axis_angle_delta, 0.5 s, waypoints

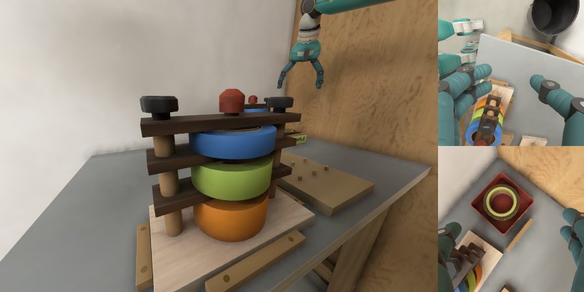R 378 -733 1062, 19 -48 -86, -92 -39 1, 119, tips 0 -69 146, 12 67 147, -12 68 147. L 385 51 1088, 0 1 -100, 100 -8 0, 44, tips 0 31 145, 12 -30 146, -12 -30 147. Base. Head -46 18. Camera 168 -67 1008, 66 -68 -31, -72 -70 0

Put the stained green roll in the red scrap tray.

done
